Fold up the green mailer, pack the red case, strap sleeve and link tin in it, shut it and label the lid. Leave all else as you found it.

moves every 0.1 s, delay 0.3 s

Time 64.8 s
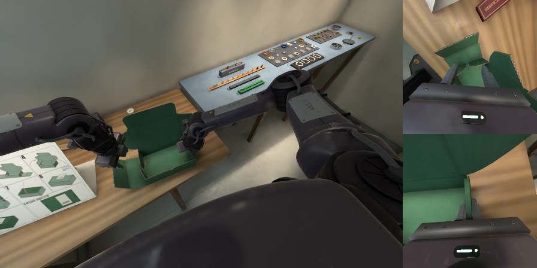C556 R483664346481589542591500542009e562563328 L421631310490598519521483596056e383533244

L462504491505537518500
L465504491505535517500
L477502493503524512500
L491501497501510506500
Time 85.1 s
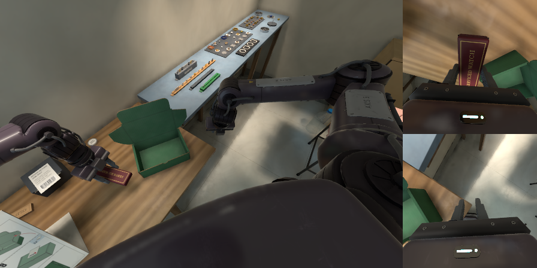C556 R519640352498594534600500504026e590552320 L418643302522597495522500598051e380550242

L543494532501476500500e521507530
L543495533501471500500e523509529
L542497533500471500500
L539502529500476500500
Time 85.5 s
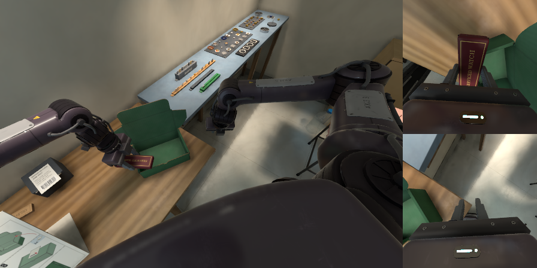C556 R519641352498594534600500504026e590552320 L437640316523597501497500600051e388553255

L524507517500486500500
L507509504
L498507498
hold
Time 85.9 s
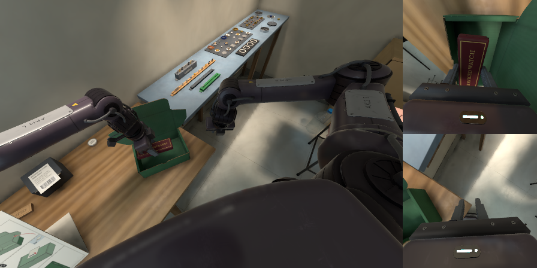C556 R519640352498594534600500504026e590552320 L455640330521597509459500591051e399556265

hold
hold
L501516498
L500533498
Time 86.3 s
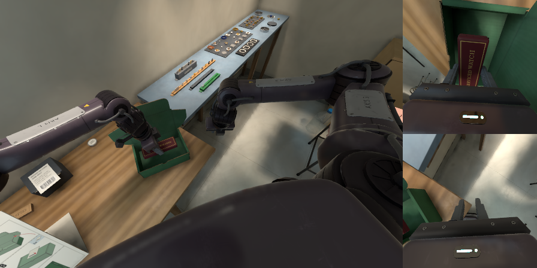C556 R519640352498594534600500504026e590552320 L455643330520597509458500591051e399558265

L499541497
L499538498
L500530498501499500500
L500522499e508508504
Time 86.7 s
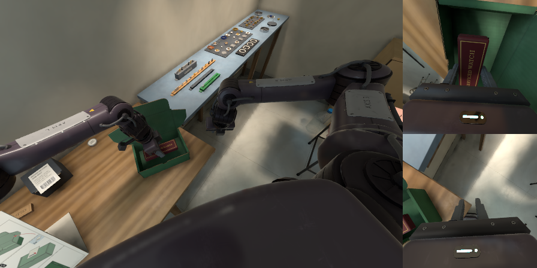C556 R519640352498594534600500504026e590552320 L455653330520597509458500591051e401563265

L500513499
L499507499500500500511
hold
hold
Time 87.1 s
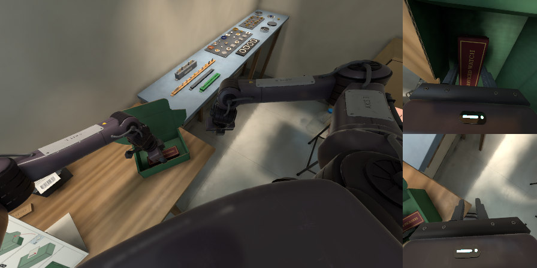C556 R519640352498594534600500504026e590552320 L455665330520597510457500590051e404568266

hold
hold
hold
hold
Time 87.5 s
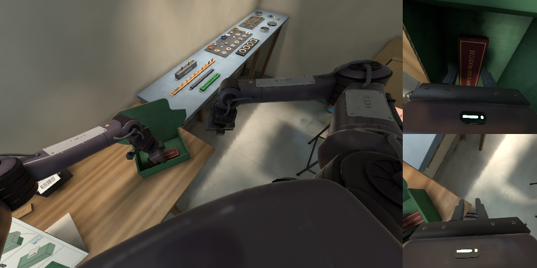C556 R519640352498594534600500504026e590552320 L455667330520597509457500590054e404568266

L500493498
L500483498
L499467499
L498454499
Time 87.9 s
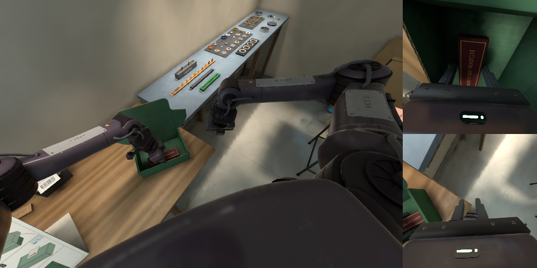C556 R519640352498594534600500504026e590552320 L455666330520597509457500590062e404568266

L493451495
L484457490
L469473484
L457489479499500501500e475490474
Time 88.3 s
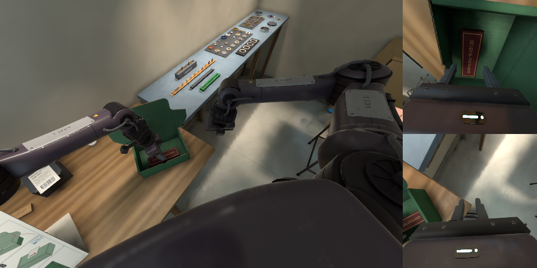C556 R519640352498594534600500504026e590552320 L454648329520597510457500590062e399560264

L452497476499499502500e476492472
L452498476499499502500e479493473
L452499477499499502500e481494472
L452499478499498503500e484495473
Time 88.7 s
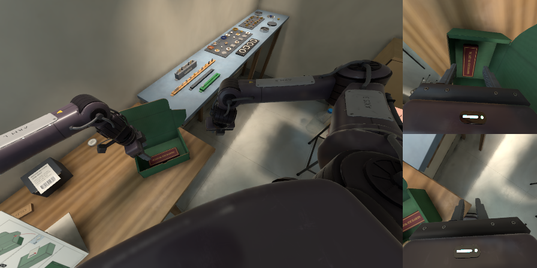C556 R519640352498594534600500504026e590552320 L437641322519598509456500590062e388555253

L452500478498498504500e487494475
L452500479498498504500
L451500479498498504500
L450499479497498504500
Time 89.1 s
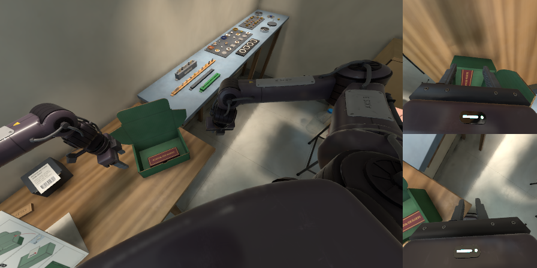C556 R519640352498594534600500504026e590552320 L416641312514599508454499589062e380552240

L450499479497497505500
L451500480497497505500
L452500478497497506500e496494488
L452499477497496506500e497492488
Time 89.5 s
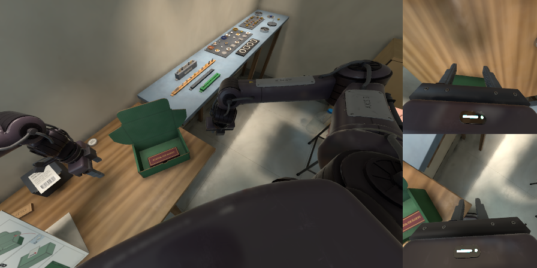C556 R519640352498594534600500504026e590552320 L394641303508600505451500587062e376550231

L452498476497496506500e497496490
L453499474496497506500
L454502472496497507500
L454502473496496506500
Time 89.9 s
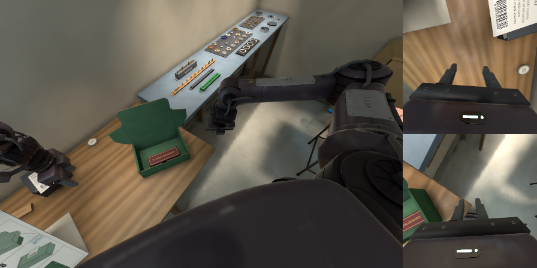C556 R519640352498594534600500504026e590552320 L373641294500600500447500585062e375548224

L455505473496497505500
L455507474497497505500
L455509475497497505500
L455511476497498505500
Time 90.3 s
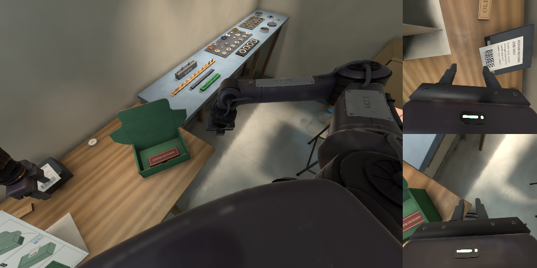C556 R519640352498594534600500504026e590552320 L353642282492599494443500582062e374548219

L456511477498498504500
L456510479498498503500e502505515
L455510480498499503500e503507522
L458510484498499504500e506509526
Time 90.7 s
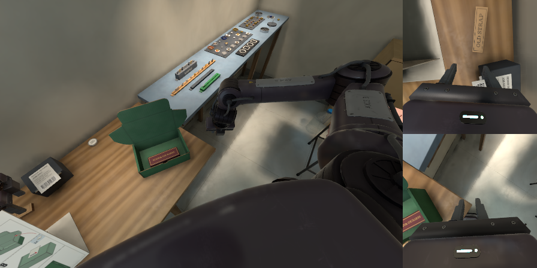C556 R519640352498594534600500504026e591552320 L332647272486598489440500580062e374550219

L476511489e505511520
L493509497
L502506499
hold
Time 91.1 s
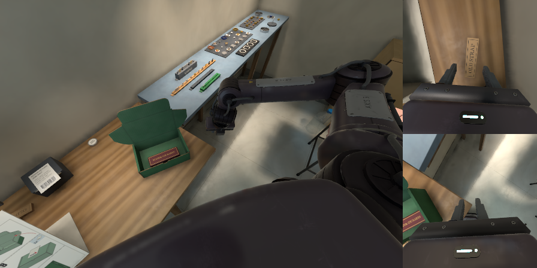C556 R519640352499594534600500504026e591552320 L316652265482597486438500579062e376553227

L502499499
hold
hold
L499515498500500500497
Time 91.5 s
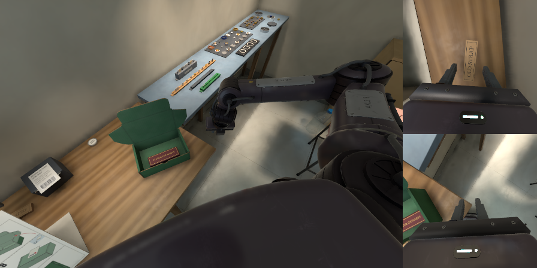C556 R519640352498594534600500504026e591552320 L315654265482597486438500579062e376554228

L497529497
L499528498
L501518500
L501510499500500501497
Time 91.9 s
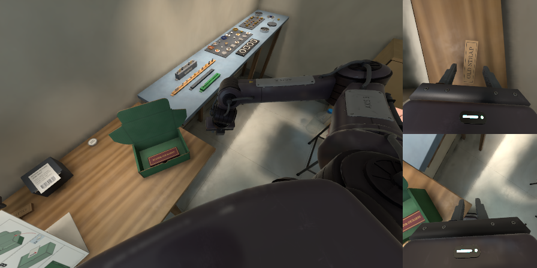C556 R519640352498594534600500504026e590552320 L314661264483597486438500579062e378559232

L502506499
L502502498501500500497
hold
L502498499500500500500
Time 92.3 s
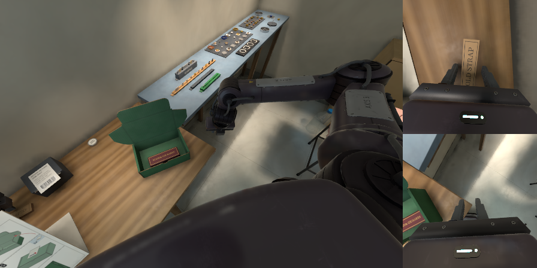C556 R519640352498594534600500504026e591552320 L314667264482597486438500579056e381564235

L502498500500500500497
hold
L502499499500500500497
hold
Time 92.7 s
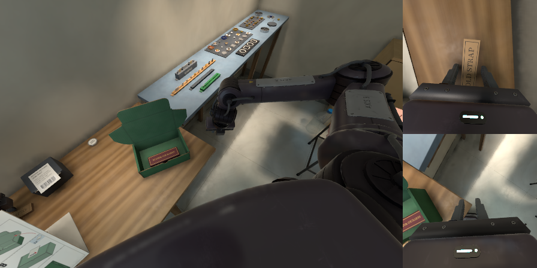C556 R519640352499594534600500504026e591552320 L314668264482597486438500579050e381565236

L503498498500500501497
hold
L502498499500500500497
hold
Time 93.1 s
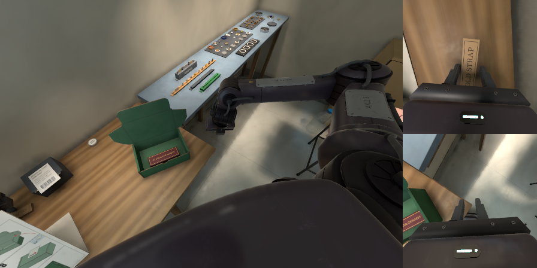C556 R519640352499594534600500504026e591552320 L314668264482597486438500579044e381564235

L502499499500500500497
hold
L502498498500500500497
hold
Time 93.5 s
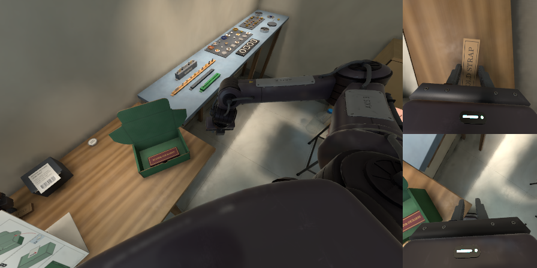C556 R519640352499594534600500504026e591552320 L314668264482597486438500579038e381565236

L502498499500500500497
hold
hold
hold
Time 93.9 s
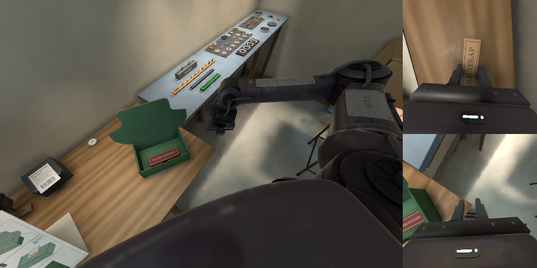C556 R519640352499594534600500504026e591552320 L314668264482597486438500579035e381565236

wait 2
L503498498
L504497498
hold
L502498499
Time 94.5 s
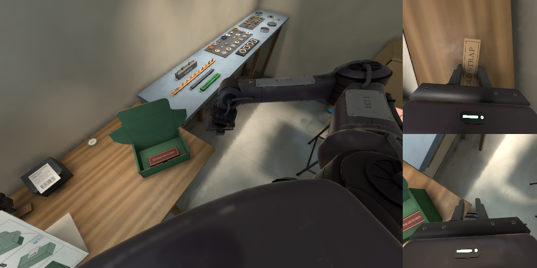C556 R519640352499594534600500504026e591552320 L314668264482597486438500579035e381565236

hold
L502498499
L502492499
L503483499
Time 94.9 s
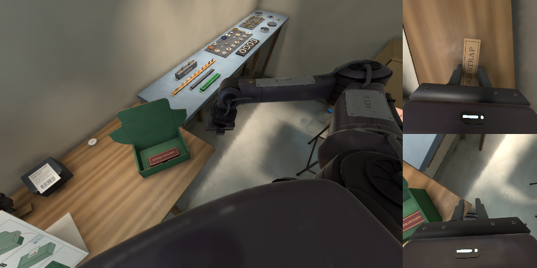C556 R519640352498594534600500504026e591552320 L314667264482597486438500579035e381564235

L509468499
L517455501
L529454503
L538459506
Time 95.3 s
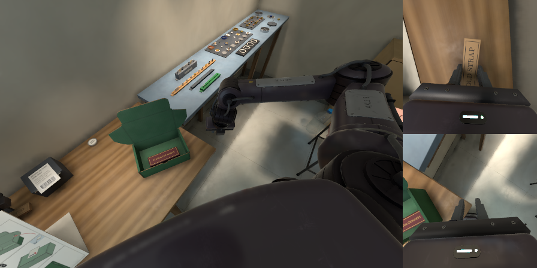C556 R519640352499594534600500504026e591552320 L315663264482597486438500579035e377558229

L542463509
L544465510
Re497500501 L544467511499501500500e500484495
L545468512e501479503
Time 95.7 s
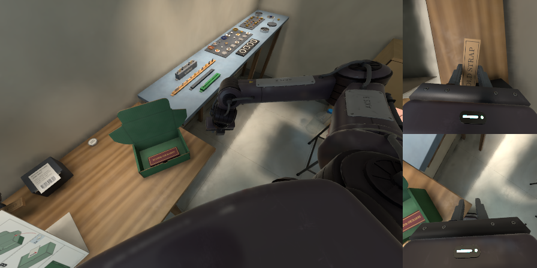C556 R519640352499594534600500504026e591552321 L328644267482597486438500579035e374548216

L547470514e502476508
L548472515500501499500e503473514
L548474516e505471519
L549478516499501499500e507471524
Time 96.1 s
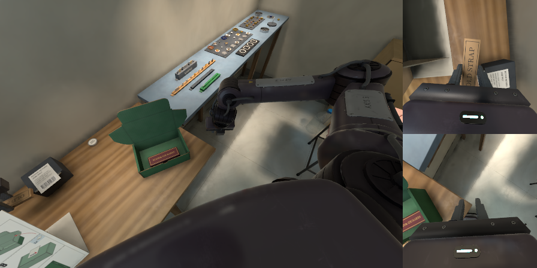C556 R519640352499594534600500504026e591552320 L346630272481597486439499579035e374540213

L549482517e509475528
L550485520500502500500e512474531
L551490520500502500500e515476535
L551494521500502499500e518477537
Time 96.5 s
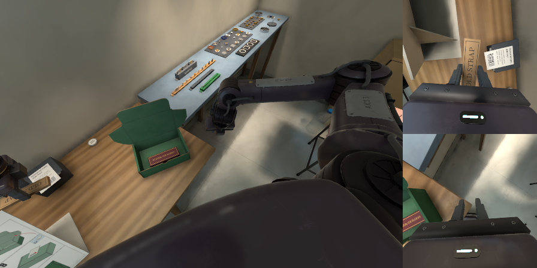C556 R519640352499594534600500504026e590552320 L367620279481597486441500580035e376528221

L550500522500502499500e519485540
L549504523500503500500e519495541
L549509523500503499500e520502541
L547512523500503499500e522505541
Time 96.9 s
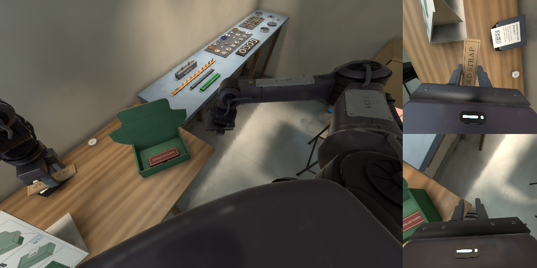C556 R519640352498594534600500504026e590552320 L389616289481597487443500582035e383518236

L546515524500503500500e524509541
L545518524501503500500e528512541
L544521524501503499500e530514538
L543521525501503499500
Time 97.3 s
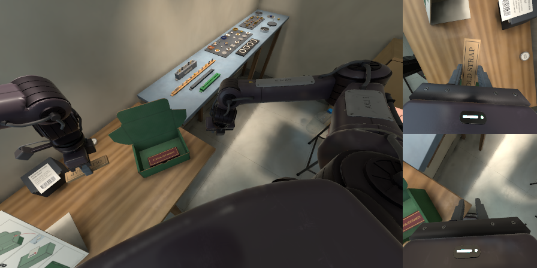C556 R519640352498594534600500504026e590552320 L410621300480597487447500585035e393520254

L542521525500503500500
L541521526500504500500
L541519527501504499500
L540516528501504499500
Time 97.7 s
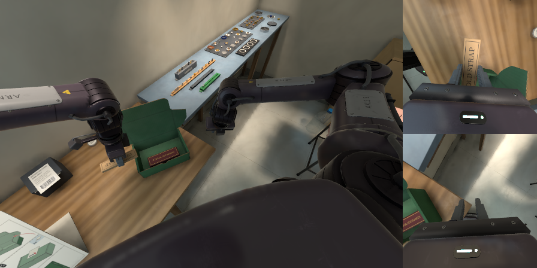C556 R519640352498594534600500504026e590552320 L429630311480597488451500587035e407526270

L541512529501504500500e548517522
L538510527501503500500e550515518
L523510517501502500500
L507511505
